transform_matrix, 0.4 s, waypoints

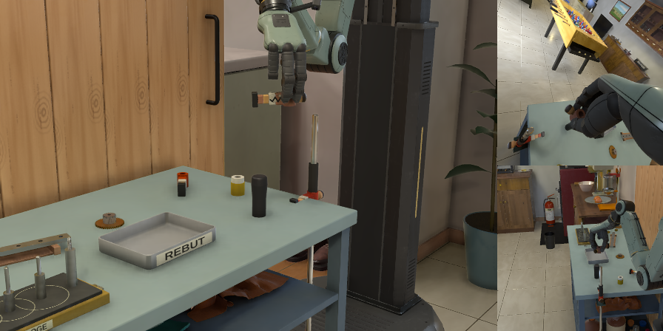R 597 189 238, 1 2 -100, 66 75 2, 15, tips 20 37 149, 31 72 150, 8 72 150, -14 51 68. Camera 1701 1033 482, -73 -63 -28, -65 76 1
matrix: -0.749 0.663 0.014 0.597 0.663 0.749 0.018 0.189 0.001 0.023 -1.000 0.238; gripper: 0.015; thumb: 0.020 0.037 0.149; index: 0.031 0.072 0.150; middle: 0.008 0.072 0.150; ring: -0.014 0.051 0.068

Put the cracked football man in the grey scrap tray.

matrix: -0.451 0.889 0.075 0.737 0.893 0.450 0.025 0.183 -0.012 0.078 -0.997 0.206; gripper: 0.000; thumb: 0.022 0.064 0.140; index: 0.029 0.060 0.145; middle: 0.007 0.059 0.144
